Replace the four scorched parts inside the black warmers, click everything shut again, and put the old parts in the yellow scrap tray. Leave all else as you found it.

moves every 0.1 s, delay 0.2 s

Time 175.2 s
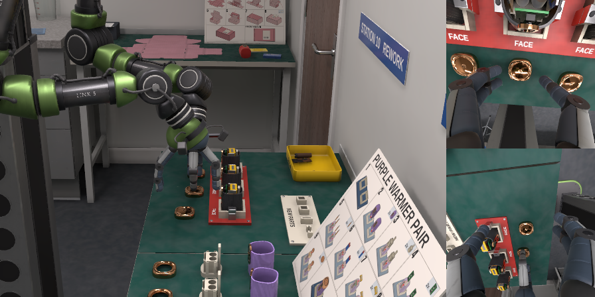C524 R485652549500600500400500499105t500438646i512560647m488560647e384591527 L486670594500600501502501400062t500540646i512461647m488462647e412599653

Rt500512500i500488500m500487500 L500511501
Rt500511500i500489500m500489500
Rt500504500i500497500m500497500 L499502500
Rt500502500i500497500m500497500 L499501500
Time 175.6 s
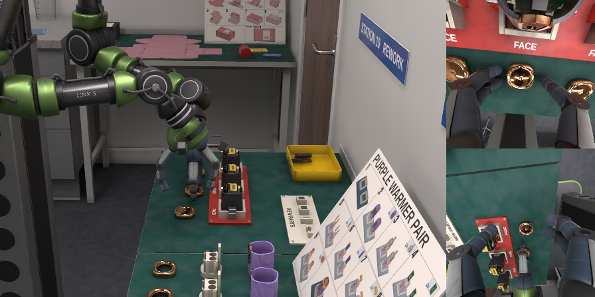C524 R485652549500600500400500499076t500453646i512546647m488546646e384591527 L486677594500600501502501400062t500540646i512461647m488462647e413599652

Rt500503500i500497500m500497500
Rt500509499i500493500m500493500
Rt500503500i500498500m500498500 Lt500496500i500504500m500504500
Rt500499500m500501500 Lt500488500i500512500m500512500
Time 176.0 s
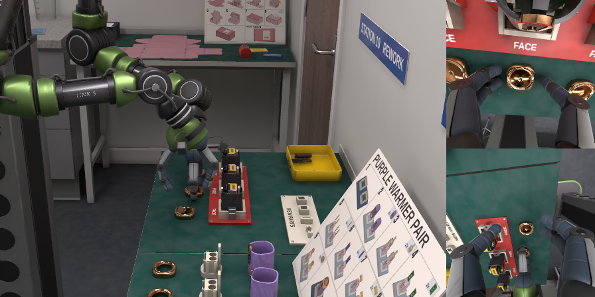C524 R485652549500600500400500499063t500459646i512540647m488539647e384591527 L486677594500600500502500400062t500540646i512461647m488461647e413599652

Ri500502500 Lm500512500
Lt500488500i500512500m500512500
Lt500496499i500502499m500502499
Lt500491497i500505498m500506498
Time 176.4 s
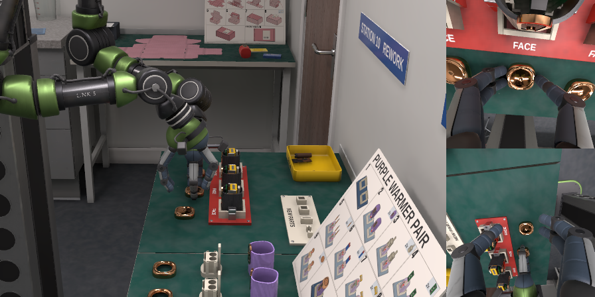C524 R485652549500600500400500499061t500461645i512538647m488538647e384591527 L486677594500600500502500400046t500532646i512470647m488470647e413599652

Lt500485495i500509497m500510497
Lt500484495i500510497m500511497
Li500512497m500512497
hold
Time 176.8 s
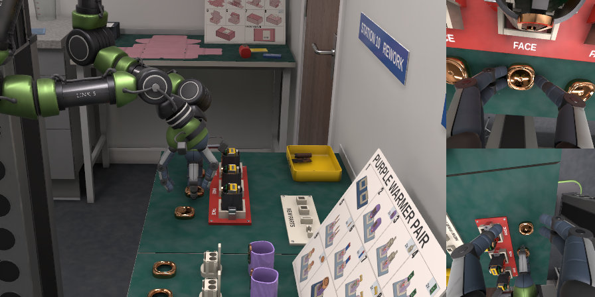C524 R485652549500600500400500499062t500460645i512539647m488539646e384591527 L486677594500600500502500400043t500531645i512470646m488471646e413599652

Lt500485497
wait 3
L499499500
L499493500
L500483500
L500468500
L500455500
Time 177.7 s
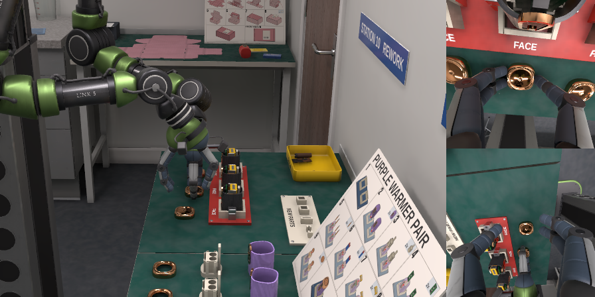C524 R485652549500600500400500499062t500460645i512539647m488539646e384591527 L486677594500600501502501400043t500531645i512470646m488471646e413599652

L500446501
L503442500
L514444500
L526451500
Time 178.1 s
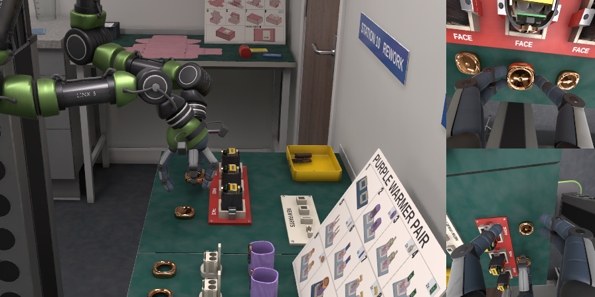C524 R485652549500600500400500499062t500460645i512539647m488539646e384591527 L486665594500600500502500400043t500531645i512470646m488471646e411599653

L536465500
L539479500500501501500
L535490500
L528496500
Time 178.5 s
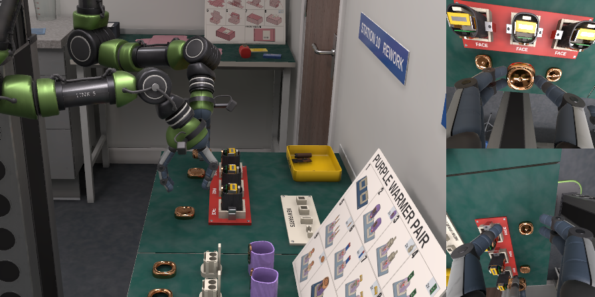C524 R485652549500600500400500499062t500460645i512539647m488539646e384591527 L492649594501600500502500400043t500531645i512470646m488471646e415599651

L518498500
hold
hold
hold
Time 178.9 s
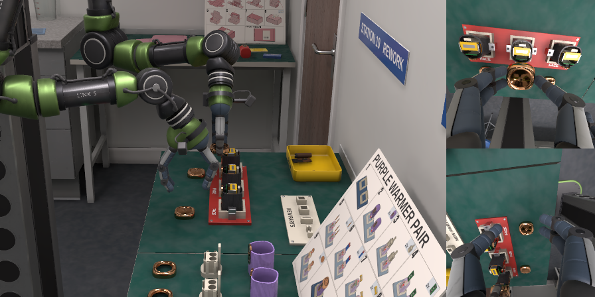C524 R485652549500600500400500499062t500460645i512539647m488539646e384591527 L502647594499600500501500400043t500531645i512470646m488471646e424599646

L499500501
hold
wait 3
L504508500
L510518501
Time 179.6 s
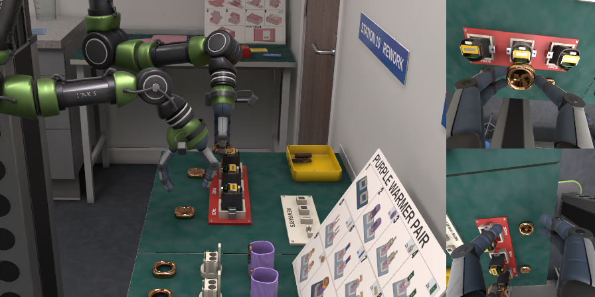C524 R485652549500600500400500499062t500460645i512539647m488539646e384591527 L503647594500600500501500400043t500531645i512470646m488471646e425599646

L516526501499501500500
L517530501
L513528501
L507525501
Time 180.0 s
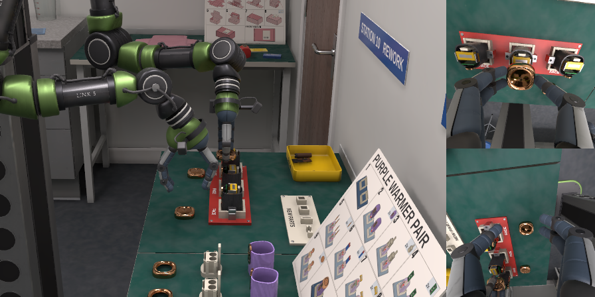C524 R485652549500600500400500499062t500460645i512539647m488539646e384591527 L506652594499600500501500400043t500531645i512470646m488471646e427599645

L503516501
L500508500
hold
hold
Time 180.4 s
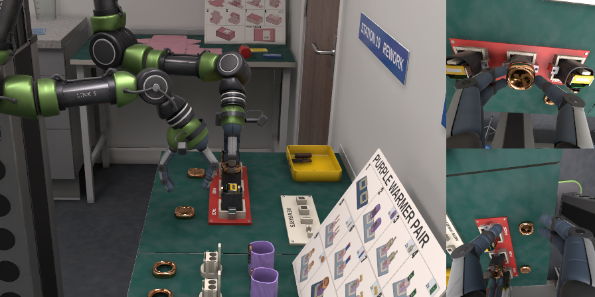C524 R485652549500600500400500499062t500460645i512539647m488539646e384591527 L509660594499600500500500400043t500531645i512470646m488471646e430599644

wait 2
L499501500t500481495i500514497m500516497
L499503500t500470488i500524493m500525492
L499506500t500464484i500529491m500530490
L499508501t500464484i500530490m500531489
L499511501
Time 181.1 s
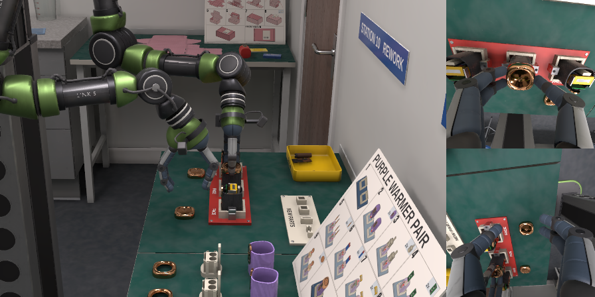C524 R485652549500600500400500499062t500460645i512539647m488539646e384591527 L509660594500600499500499400042t500529644i512470646m488471646e430599644

L499512501
L499512501
hold
hold
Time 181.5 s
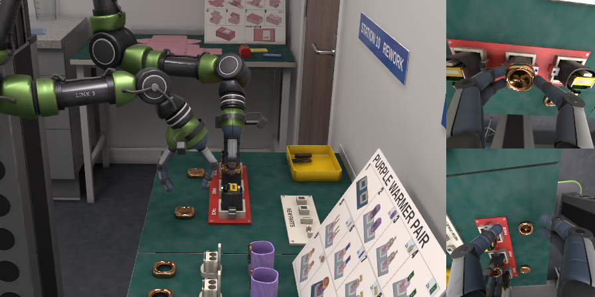C524 R485651549500600500400500499062t500460645i512539647m488539646e384591527 L509661594500600500500500400041t500529644i512470646m488470646e430599644

hold
R499505507 L499508501t500481494i500516496m500516496
R498512515 L499505501t500501500i500501500m500501500
R496521527 L499503501t500501500i500499500m500499500
R495527535 L499501501t500502500i500498500m500498500
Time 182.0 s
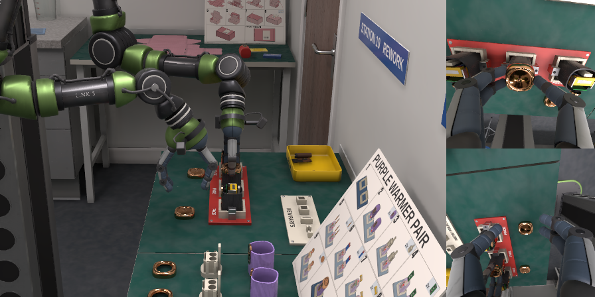C524 R484652550500600500400500499062t500460645i512539647m488539646e384591527 L509661594500600500500500400042t500529644i512470646m488470646e430599644

R493529537 L499499501t500502500i500497500m500497500
R492527535 L499496501t500507500i500493500m500493500
R493523527 L499488501t500509501
R495518520 L497480503t500506501
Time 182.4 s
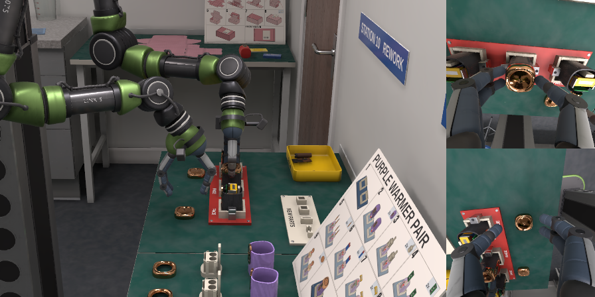C524 R483661560500600499400500499062t500460645i512539647m488539646e389592521 L509661594499600500500500400049t500533644i512467646m488467646e430599644

R497512511 L486479515i500498501m500498501
L474484529
L461491543
R498500501 L454496551
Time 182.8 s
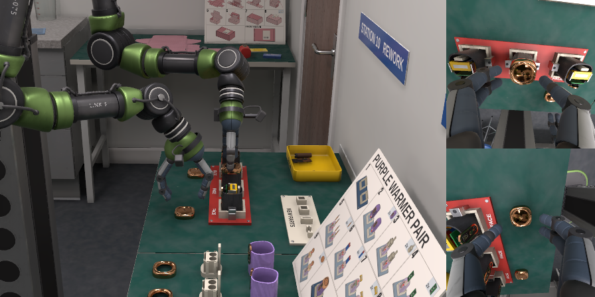C524 R482666566500600499400500499062t500460645i512539647m488539646e394593518 L507656596500600499500499400062t500540645i512461646m488461646e428599645

L452503553501499500500
L454511550
L463522540
R500500500 L474529529
